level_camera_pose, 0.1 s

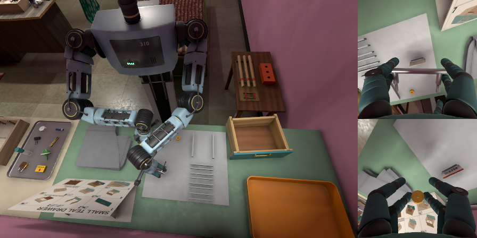R -230 780 291, -24 97 -7, 72 13 -68, 45, tips 18 -31 131, 19 30 131, -19 20 134, -19 -18 134. L -179 785 153, 0 100 1, -93 0 37, 82, tips 19 54 132, 19 -44 134, -19 -60 131, -19 60 130. Base. Camera 947, -5 88 47, 100 6 0
R443695323476597493572513432045t500500500i500500500m500500500r500500500 L455696288500600501407500537082t500500500i500500500m500500500r500500500 B500500500

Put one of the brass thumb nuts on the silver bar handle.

R452694323469591472587515453044t500500499m500490498r500511497 L455696288500600501407500537083m500505502r500495501
